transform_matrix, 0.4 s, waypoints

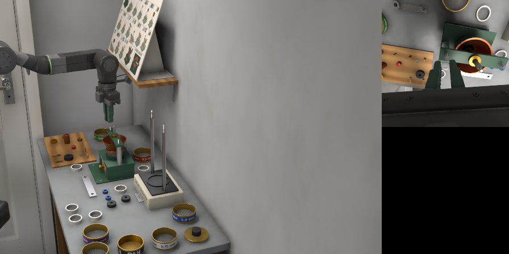R 387 -467 200, 0 0 -100, -66 -75 0, 14. Base. Camera -1303 -1129 989, 89 18 -42, 21 -98 2
matrix: 0.752 -0.659 -0.001 0.387 -0.659 -0.752 0.004 -0.467 -0.004 -0.002 -1.000 0.200; gripper: 0.014
base: 0.000 0.000 0.000

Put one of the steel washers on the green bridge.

matrix: 0.755 -0.656 0.005 0.388 -0.656 -0.755 -0.003 -0.471 0.006 -0.001 -1.000 0.196; gripper: 0.011
